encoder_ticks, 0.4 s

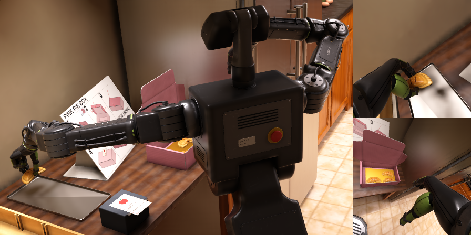R joints 111 45 -74 131 84 -101 84, 376 -127 359, 0 0 -100, 100 0 0, 96, tips 15 -12 123, 21 106 124, 4 106 125, -13 107 122, -28 104 102. L joints 69 72 -83 62 63 -46 45, 521 642 85, 1 1 -100, -75 -66 -1, 31, tips 15 -21 124, 24 -67 125, 6 -67 125, -10 -40 64, -21 -39 58. Torso joints 435. Base. Camera -1204 525 992, 88 -23 -41, -29 -95 -9
3313,2556,1201,3538,3007,904,3007,96,15,-12,123,21,106,124,4,106,125,-13,107,122,-28,104,102,2838,2863,1102,2758,2770,1529,2563,31,15,-21,124,24,-67,125,6,-67,125,-10,-40,64,-21,-39,58,435,0,0,2048

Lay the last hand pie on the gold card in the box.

3312,2556,1201,3538,3007,904,3007,96,15,-12,123,21,106,124,4,106,125,-13,107,122,-28,104,102,2821,3027,1124,3054,2766,1508,2680,28,15,-24,124,24,-66,125,6,-67,125,-10,-40,65,-21,-39,57,435,0,0,2048
